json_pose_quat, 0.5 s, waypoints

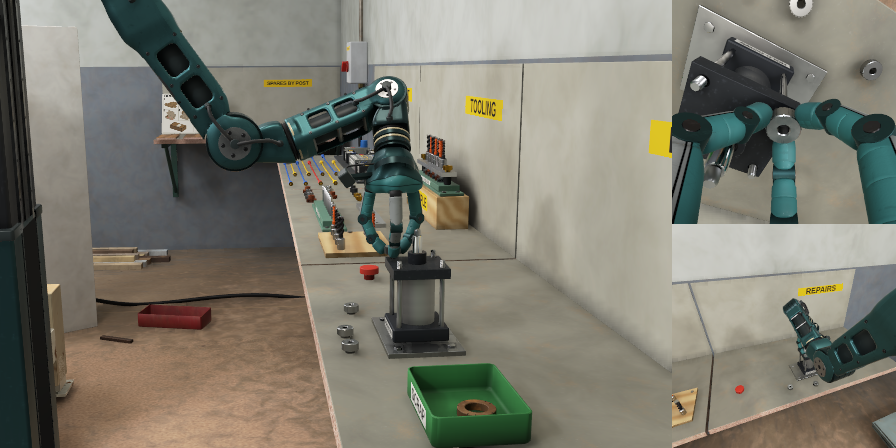R 511 -86 147, 0 0 -100, 14 99 0, 20, tips 0 -19 152, 16 9 152, -16 9 152. Base. Camera 192 -1298 433, 18 96 -20, 98 -18 -1
{"arm": {"position": [0.511, -0.086, 0.147], "rotation": [0.001, 0.071, 0.997, 0.001], "gripper": 0.020, "thumb": [0.000, -0.019, 0.152], "index": [0.016, 0.009, 0.152], "middle": [-0.016, 0.009, 0.152]}, "base": [0.000, 0.000, 0.000]}

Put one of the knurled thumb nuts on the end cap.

{"arm": {"gripper": 0.030, "thumb": [0.000, -0.023, 0.153], "index": [0.020, 0.011, 0.152], "middle": [-0.020, 0.011, 0.153]}}
